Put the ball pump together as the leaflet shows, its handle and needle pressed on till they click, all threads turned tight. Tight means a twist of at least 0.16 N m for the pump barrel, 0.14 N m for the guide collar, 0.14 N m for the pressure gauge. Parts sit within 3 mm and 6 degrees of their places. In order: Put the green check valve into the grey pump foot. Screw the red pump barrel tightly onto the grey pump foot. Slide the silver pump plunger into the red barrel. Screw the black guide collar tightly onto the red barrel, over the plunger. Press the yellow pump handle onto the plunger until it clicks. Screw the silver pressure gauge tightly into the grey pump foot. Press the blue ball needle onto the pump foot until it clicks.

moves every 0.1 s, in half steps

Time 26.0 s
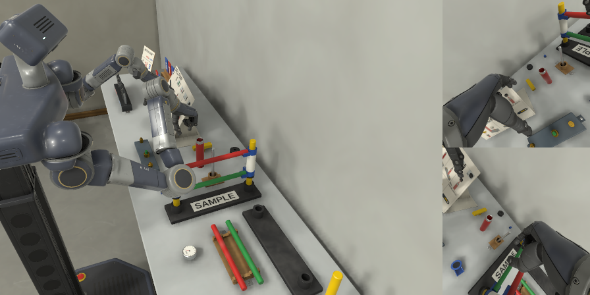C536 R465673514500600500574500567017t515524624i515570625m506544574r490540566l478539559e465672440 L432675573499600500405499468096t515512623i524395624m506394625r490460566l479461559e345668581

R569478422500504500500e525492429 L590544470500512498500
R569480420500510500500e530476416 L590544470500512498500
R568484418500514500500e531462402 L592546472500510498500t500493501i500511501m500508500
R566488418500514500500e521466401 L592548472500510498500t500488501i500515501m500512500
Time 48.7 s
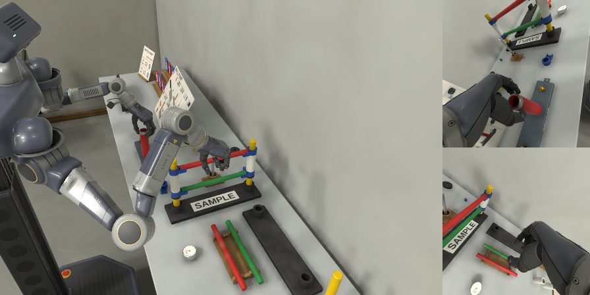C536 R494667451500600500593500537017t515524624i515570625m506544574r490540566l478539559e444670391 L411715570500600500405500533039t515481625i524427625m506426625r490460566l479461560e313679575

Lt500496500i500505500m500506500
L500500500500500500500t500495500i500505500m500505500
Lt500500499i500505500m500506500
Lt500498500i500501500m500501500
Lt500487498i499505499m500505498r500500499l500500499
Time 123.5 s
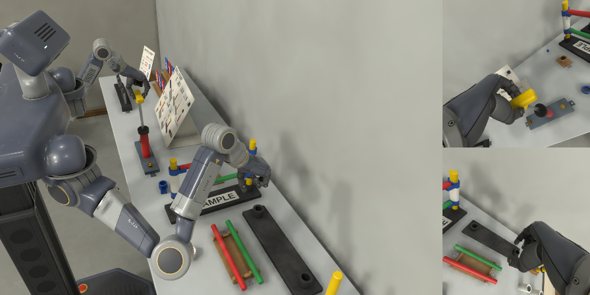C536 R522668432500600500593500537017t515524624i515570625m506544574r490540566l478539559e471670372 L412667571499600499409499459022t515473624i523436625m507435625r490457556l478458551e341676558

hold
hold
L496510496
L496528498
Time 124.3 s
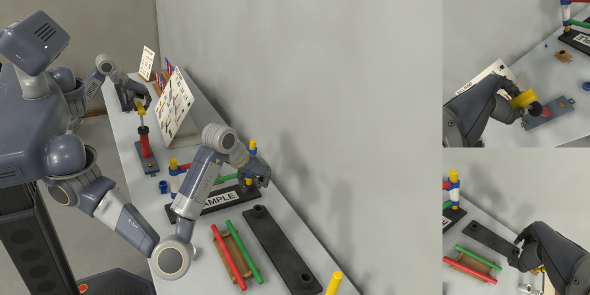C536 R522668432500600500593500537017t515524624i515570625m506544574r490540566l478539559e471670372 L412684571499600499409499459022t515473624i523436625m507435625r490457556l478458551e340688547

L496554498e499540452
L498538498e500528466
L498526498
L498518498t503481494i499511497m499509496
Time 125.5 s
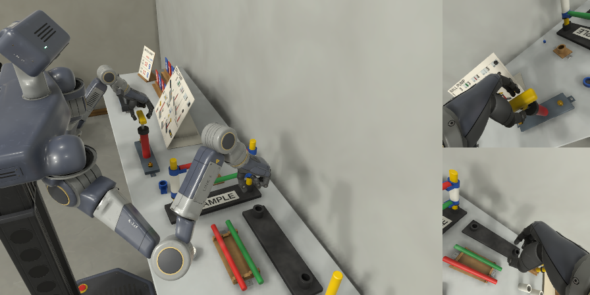C536 R522668432500600500593500537017t515524624i515570625m506544574r490540566l478539559e471670372 L411693571499600500409499459043t515482624i523424626m507424625r490458559l478459554e340696537

Lr500500504l500501503
Lr500500503l500500503
Lr500500502l500500502
Lr500500502
hold
Lr500501501l501500501
Lr500501501
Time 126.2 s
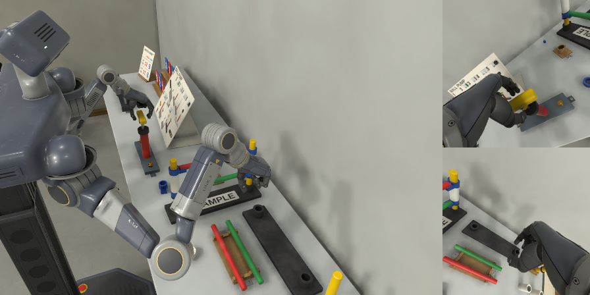C536 R522668432500600500593500537017t515524624i515570625m506544574r490540566l478539559e471670372 L411693571499600500409499459046t515484624i523423626m507423625r490460566l479461559e340696537

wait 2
Rt500496501i501505501m499500504
Rt500485502i502516502m499501520
Rt500473501i504527501m498522542
Rt500470498i506525499m500554544
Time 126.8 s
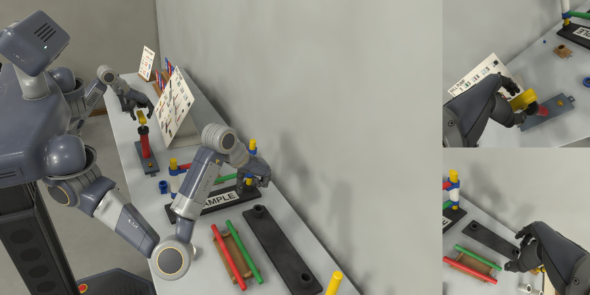C536 R522668432500600500593500537055t515503627i518593628m505554609r490540566l478539559e471670372 L411693571499600500409499459046t515484624i523423626m507423625r490460566l479461559e340696537

Rt500479496i507519496m501554527
Rm502539507
Rt500496499m501517500
hold
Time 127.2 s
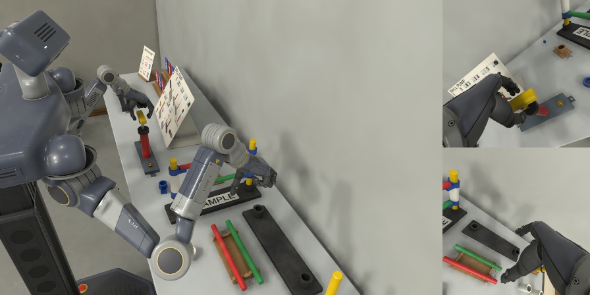C536 R522668432500600500593500537096t515488623i523602626m506605625r490540566l478539559e471670372 L411693571499600500409499459046t515484624i523423626m507423625r490460566l479461559e340696537

Rt500499500
hold
R496500498 L498496498
R482510499500498500500 L498482498
R464524500500496500500 L498466500
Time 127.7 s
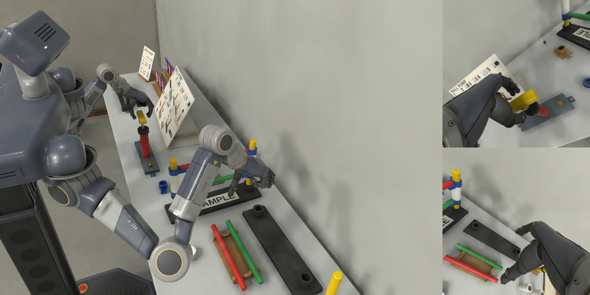C536 R519669432500600500592500539096t515488623i523602626m506606625r490540566l478539559e470671372 L412690571499600500409499459046t515484624i523423626m507423625r490460566l479461559e340695538

R446544500500494500500 L498446498
R434562500500492500500 L502432496500502500500
R428572499500492500500 L513428489500504500500
R428578501500490500500 L527430480e519438567
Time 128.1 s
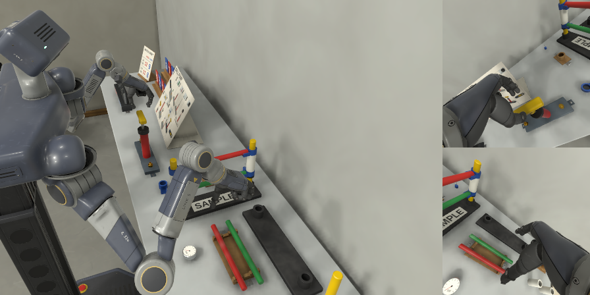C536 R505683432500600500590500544096t515488623i523602626m506606625r490540566l478539559e460684370 L414676569499600500408499460046t515484624i523423626m507423625r490460566l479461559e341685550

R432582501500490500500e420568493 L542446469500504500500e522440560
R434584500500490502500t500504501i500498500m500496500 L551466461e517440549
R436584500500490502500t500512502i500491500m500488500 L542476467e505442538
R438582500500490500500t500513501m500488500 L527480480500502498500e498450526
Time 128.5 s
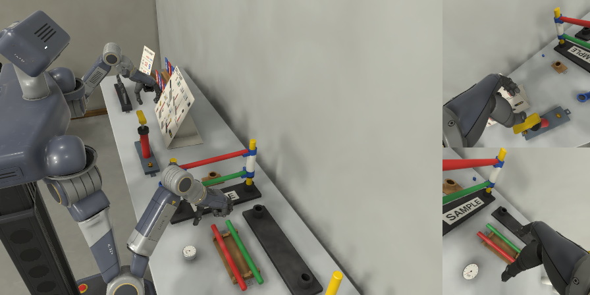C536 R491702433500600500586500551086t515494624i523594627m506598625r490540566l478539559e439699369 L423668562498600500408499462046t515484624i523423626m507423625r490460566l479461559e344672562

R448570500500492500500t500512501i500495499m500488500 L511488491e497474512
R460556499500494500500i500494499m500495500 L500496496e498492502
R466552500500494500500i500498500m500495500e412526532
R468550500500494500500t500502498i500497500m500496500e428506499
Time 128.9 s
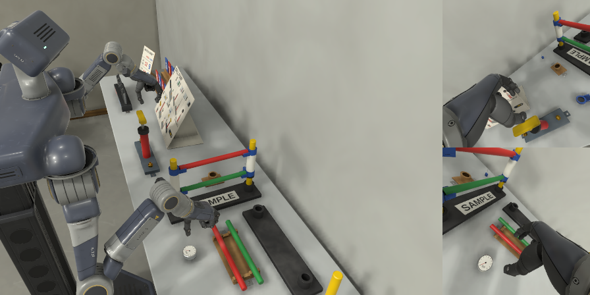C536 R482715433500600500584500555070t515504625i523589626m506589625r490540566l478539559e416709377 L424668562499600500407499462046t515484624i523423626m507423625r490460566l479461559e344668563

R470552500500494500500t500496500m500498500e453482453
R468556498500494500500t500502500i500495499m500496499r500501498l501500499e476460414
R468562498500494502500t500499500i500502500m500499500r500501500l501500500e495444399
R472566498500494502500t500505500i500501500m500498500e506440410
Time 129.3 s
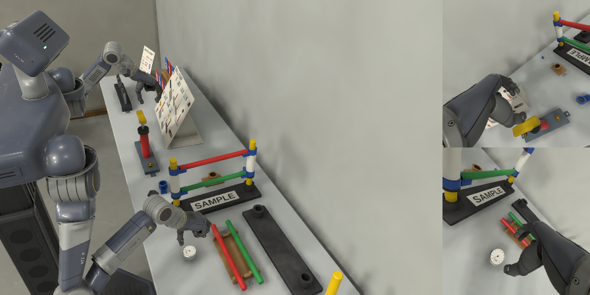C536 R476728433500600500581500559067t515504625i523588626m506586625r490541565l479539559e409701361 L424668562499600500407499462046t515484624i523423626m507423625r490460566l479461559e344668563

R478566499500494500500t500500499i501500500m500501500r500500501e513448433
R488554499t500501499e517464455
R496536500t500498500i500501500m501500500e518478475
R498518498t500505500i500498500m500497500r500500499
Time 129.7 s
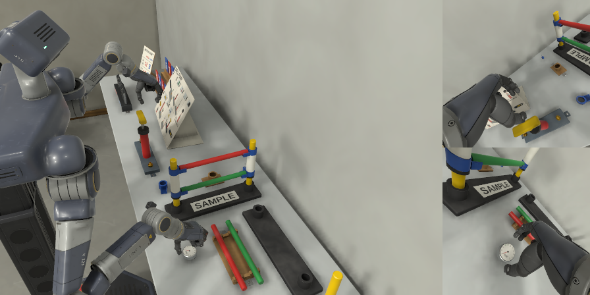C536 R474738433500600499580500560066t515505625i524587626m507586625r490541566l479539559e413693351 L424668562499600500407499462046t515484624i523423626m507423625r490460566l479461559e344668563

Rt500502500i500499500m500500501r500499500
Ri500499500m500501500
Rr500500501
R500502500
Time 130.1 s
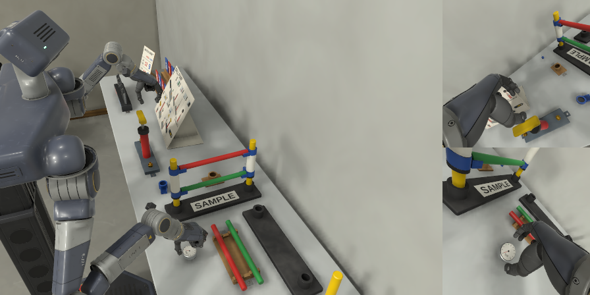C536 R474738433500600500580500560063t515507624i524586626m506586625r490540566l479539559e413693350 L424668562499600500407499462046t515484624i523423626m507423625r490460566l479461559e344668563

R500518502e515492493
R498532504e525484488
R498534500e525484486
R498530498e521486489
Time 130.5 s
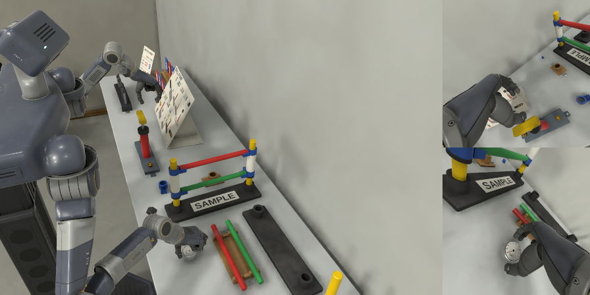C536 R474745434500600499580500560063t515507624i524586626m506586625r490540566l479539559e417690348 L424668562499600500407499462046t515484624i523423626m507423625r490460566l479461559e344668563

R498516498
hold
hold
Rt500502500i500499500m500498500
Rt500505500i500495500m500495500
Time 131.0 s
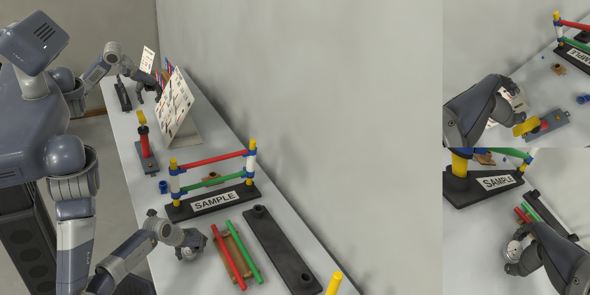C536 R474746434500600500580500560063t515508624i524586626m506586625r490540566l479539559e418689347 L424668562499600500407499462046t515484624i523423626m507423625r490460566l479461559e344668563

R500500500
Rt500505500i500495500m500495500
Rt500504500i500495500m500495500
Rt500504500i500495500m500495500
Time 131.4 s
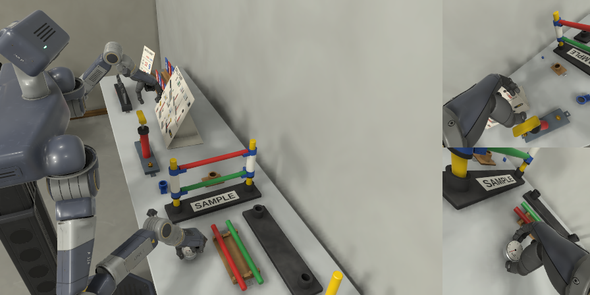C536 R474746434500600500580500560051t515513624i524579626m506580625r490540566l479539559e418689348 L424668562499600500407499462046t515484624i523423626m507423625r490460566l479461559e344668563

Rt500504500i500495500m500495500
Rt500504500i500495500m500495500
Rt500499500i500498500m499500500
Rt500506499i500498499m500498499r500500499
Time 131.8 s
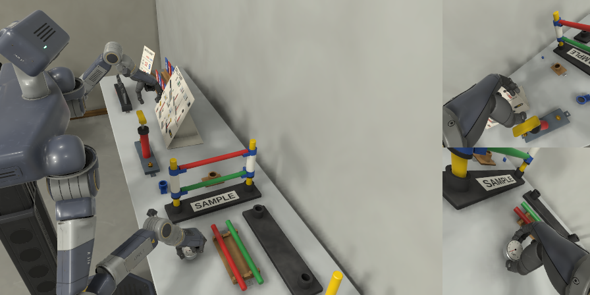C536 R474746434500600500580500560046t515514625i524575626m506576625r490540566l479539559e418689348 L424668562499600500407499462046t515484624i523423626m507423625r490460566l479461559e344668563

Rt501514498i499495499m500495498r500500497l500500498
Rt501520497i499491499m500491498
Ri499491499r500500497l501500497
Rt501519497i499489498m500490498r500500497
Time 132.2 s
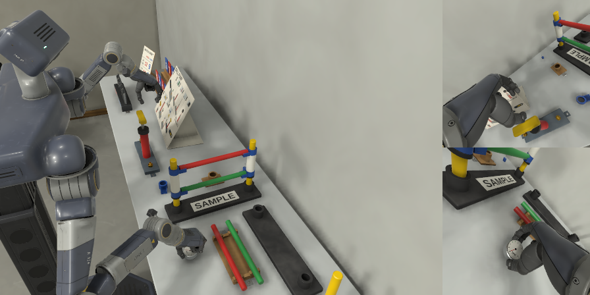C536 R474746434500600500580500560042t515517624i524575626m506575625r490540563l479539557e418689348 L424668562499600500407499462046t515484624i523423626m507423625r490460566l479461559e344668563

Rr500500497l501500498
Rr500500497l500500498
hold
R498498498t502519496r500500497l500500498
R498484498e515488491
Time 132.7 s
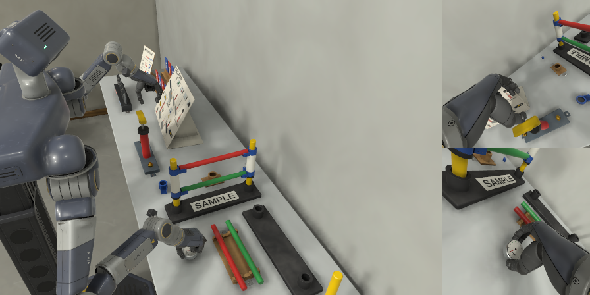C536 R474746434500600499580500560042t515517624i524574625m506575625r491540559l479540554e418689348 L424668562499600500407499462046t515484624i523423626m507423625r490460566l479461559e344668563

R498462500500498500500r499501498l500501498e533474482
R500434502502494500500e560452474
R502410504502492500500e570440475
R503394508500492500500r500501499l500501499
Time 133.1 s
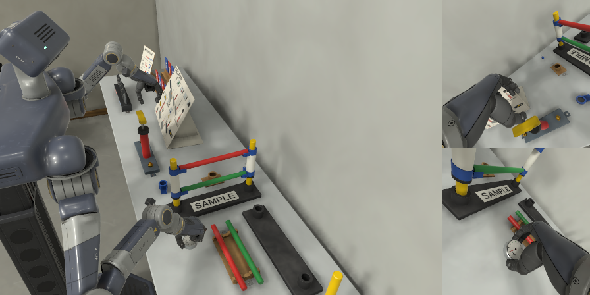C536 R474730435500600500577500563042t515517624i524574625m506575625r490541558l479541552e429680342 L424668562499600500407499462046t515484624i523423626m507423625r490460566l479461559e344668563

R501390508500490500500
R501390508500488500500
R501390508500490500500r500501499
R501390510500490500500e562444504
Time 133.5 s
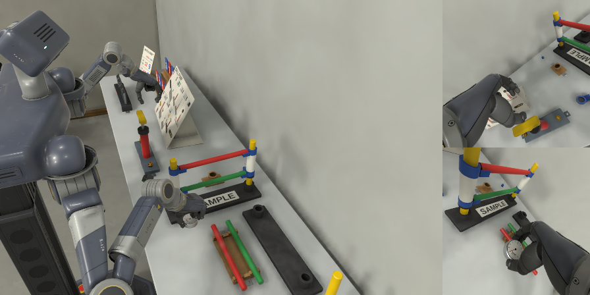C536 R475706437500600500572500569042t515517624i524574625m506575625r490542556l478541551e441670342 L424668562499600500407499462046t515484624i523423626m507423625r490460566l479461559e344668563

R501390510500490500500e562436506
R503388510500490500500e557434510
R501388510500490502500e553434514
R501390510502490502500e545434515
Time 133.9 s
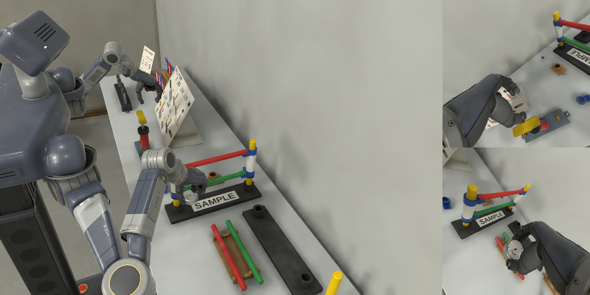C536 R476682439500600499566501575042t515517624i524574625m506575625r490542556l478541551e453655344 L424668562499600500407499462046t515484624i523423626m507423625r490460566l479461559e344668563

R501390510502488500500e539434517
R501392510500488500500e537436519
R501394510500490500500e533434522
R499414508500492500500
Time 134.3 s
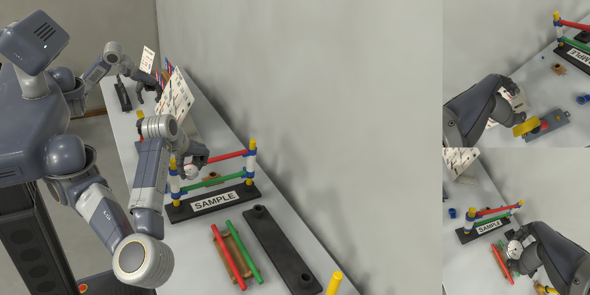C536 R476658441500600500560500580042t515517624i524574625m506575625r490542556l478541551e461641348 L424668562499600500407499462046t515484624i523423626m507423625r490460566l479461559e344668563

R500440504500494500500
R500466500
hold
hold
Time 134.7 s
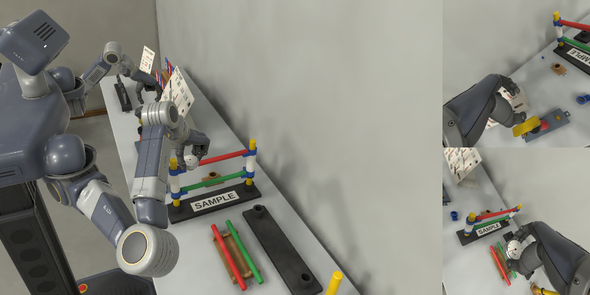C536 R476652442500600499558500581042t515517624i524574625m506575625r490542556l478541551e464636350 L424668562499600500407499462046t515484624i523423626m507423625r490460566l479461559e344668563

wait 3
R498500498
hold
R498500498
hold
hold
B500501500
